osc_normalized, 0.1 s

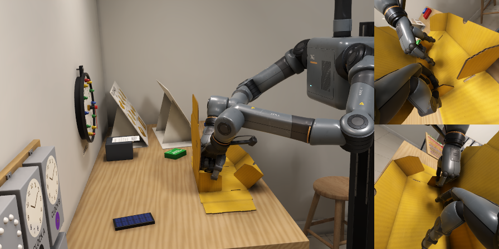R 552 66 846, -1 0 -100, 53 85 0, 65, tips 17 -10 123, 29 101 125, 6 44 73, -13 40 66. L 590 211 844, 25 15 -96, -12 99 12, 0, tips 17 -37 106, 24 -51 108, 6 -45 63, -14 -43 57. Base. Camera 811 1452 1331, -12 -97 -23, -99 13 -5

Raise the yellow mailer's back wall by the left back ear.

[-0.014, -0.015, 0.123, -0.014, 0.000, 0.015, -0.37, 0.000, 0.000, 0.000, 0.001, 0.006, -0.002, 0.000, 0.000, 0.006, 0.000, 0.000, 0.006, -0.002, 0.003, 0.000, 0.000, 0.000, 0.000, 0.99, 0.000, 0.000, 0.000, 0.000, 0.000, 0.000, 0.000, 0.000, 0.000, 0.000, 0.000, 0.000, 0.000, 0.000, -0.001]
